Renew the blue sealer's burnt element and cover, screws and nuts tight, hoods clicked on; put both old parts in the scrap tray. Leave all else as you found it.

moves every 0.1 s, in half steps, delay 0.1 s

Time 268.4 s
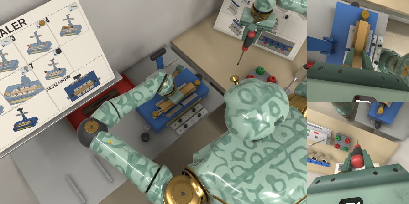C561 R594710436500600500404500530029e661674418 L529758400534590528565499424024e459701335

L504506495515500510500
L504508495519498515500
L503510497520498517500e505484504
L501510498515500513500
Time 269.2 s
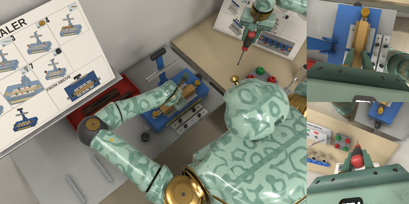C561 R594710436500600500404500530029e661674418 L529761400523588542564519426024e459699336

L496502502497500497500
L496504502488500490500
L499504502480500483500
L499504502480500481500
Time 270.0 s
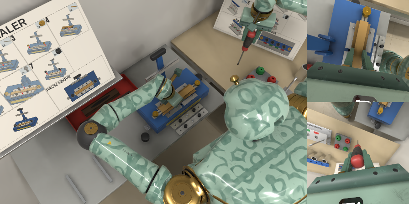C561 R594710436500600500404500530029e661674418 L529763400536589529565498424024e458704334

L501506498497500503500
L502504501497500503500
hold
hold
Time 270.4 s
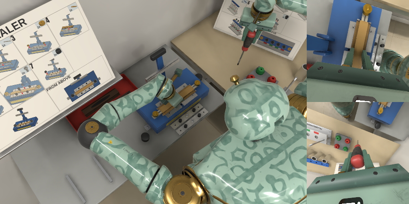C561 R594710436500600500404500530029e661674418 L529764400534590527565498424024e458704335

hold
L500500497500500500510
L500500497500500500507
hold
hold
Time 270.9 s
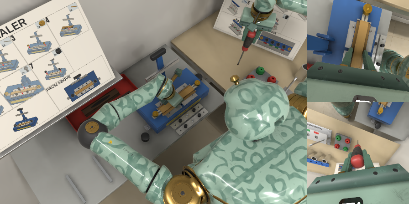C561 R594710436500600500404500530029e661674418 L529764400534590527565498424031e458704335

L500492497502502501500
L494480492502506504500
L495472488504520511500
L501474480508542522500
L513484477509560530540
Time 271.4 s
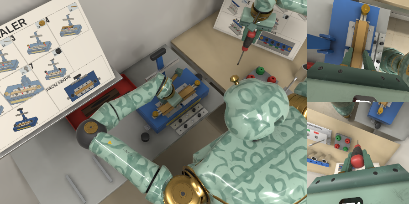C561 R594710436500600500404500530029e661674418 L528761399533591527560502420031e458701334

L526494475509572533540
L532502474506578534540
L532506474503580534533
L530508476500582531500
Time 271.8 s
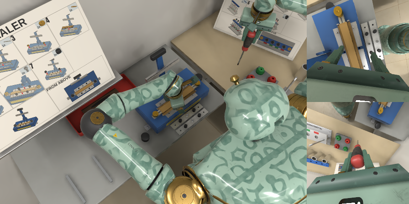C561 R594710436500600500404500530029e661674418 L532759394523595519513516402083e464692340

L530510476497584529500
L526516478492582525500
L521524481491578524500
L516526487492566519500
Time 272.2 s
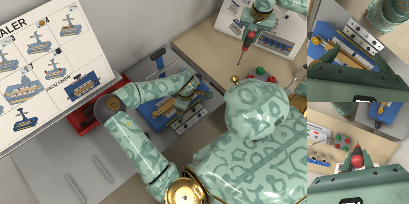C561 R594710436500600500404500530029e661674418 L538762389511599507452511413104e474686348

L508520494491544514500
L503512497494522508500
L500506500497508503500
hold
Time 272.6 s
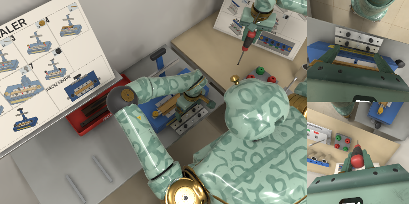C561 R594710436500600500404500530029e661674418 L540766387501600499425500434104e482685353

hold
hold
L501516498
L501536498503500500500
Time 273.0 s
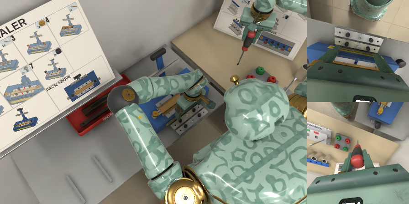C561 R594710436500600500404500530029e661674418 L540767388501600499424500435104e482685354

L500546500
L502544501
L501532498
L501518498
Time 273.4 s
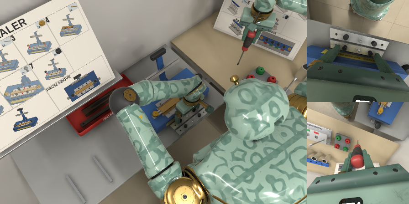C561 R594710436500600500404500530029e661674418 L540776388501600500424501435104e482690355

hold
hold
L500498500500500500460
L500498500500500500460
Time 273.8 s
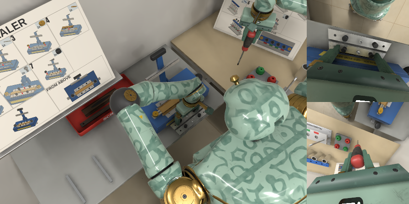C561 R594710436500600500404500530029e661674418 L540777388501600500424501435104e482691356

L501500498500500500460
L500500497500500500490
L500500497500500500490
L500500500500500500490
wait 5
L500484497498500499500
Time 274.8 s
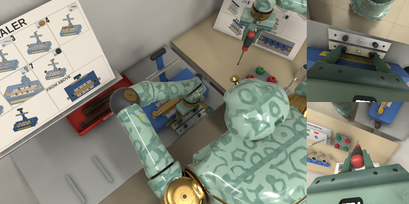C561 R594710436500600500404500530029e661674418 L540777388501600500424501435092e482691356

L503466497492500494500
L505454497480500483500
L508446499469500475500
L505440509475500474500
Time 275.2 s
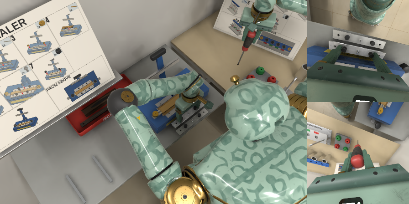C561 R594710436500600500404500530029e661674418 L541770387509599490424500435092e481690355

L502436520486500483500
L492440532501500496500
L483450543513500506500
L468466551521500512500
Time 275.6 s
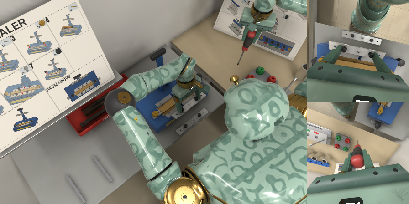C561 R594710436500600500404500530029e661674418 L540758393518597484424503435092e479688353

L454482553523500516500
L441498547519498518500
L438510537513498519500
L450514523509500515500
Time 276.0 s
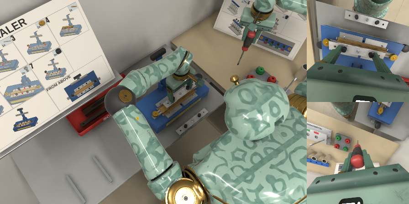C561 R594710436500600500404500530029e661674418 L530755403507600497424503435092e480683352

L469512513504500511500
L486506504
hold
hold
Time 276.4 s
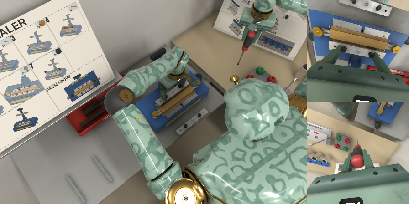C561 R594710436500600500404500530029e661674418 L524758406500600500424500435092e480682352

L500508497
L500516497
L500522500501500498500
L500522500
L500518497
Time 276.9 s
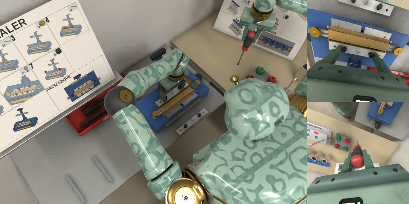C561 R594710436500600500404500530029e661674418 L524761406501600500424501435092e480684352

L500510497
L501504498
hold
hold
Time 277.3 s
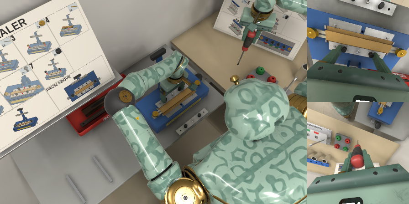C561 R594710436500600500404500530029e661674418 L524763406501600500424501435092e480686352

L500502500498500499511
hold
L501502498500500500500
L501498498
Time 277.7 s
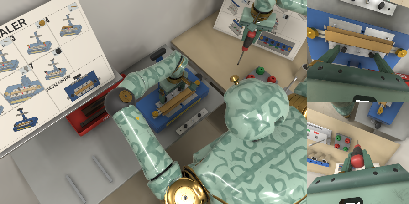C561 R594710436500600500404500530029e661674418 L524764406501600499424501435103e480686353

L501490498
L501472498
L505464491
L515468481
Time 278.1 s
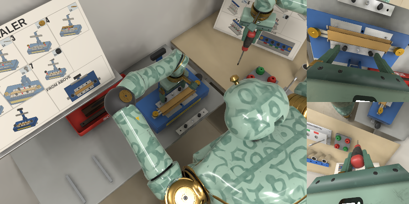C561 R594710436500600500404500530029e661674418 L524760405501600500424501435103e480685352

L527482468
L542498452
L557512438502500501500
L565522427
